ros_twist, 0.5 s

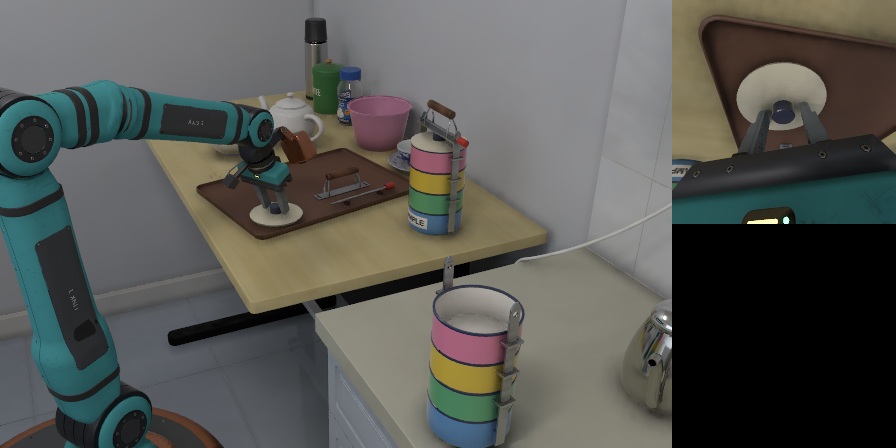R 443 373 21, 23 23 -94, -70 71 0, 44. Base. Camera 286 -1158 753, 17 87 -45, 98 -20 -1

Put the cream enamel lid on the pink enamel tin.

twist: {linear: {x: 0.001, y: -0.001, z: 0.031}, angular: {x: 0.00, y: 0.01, z: 0.00}}
gripper: {position: 0.019}
cmd_vel: {linear: {x: 0.000, y: 0.000}, angular: {z: 0.000}}
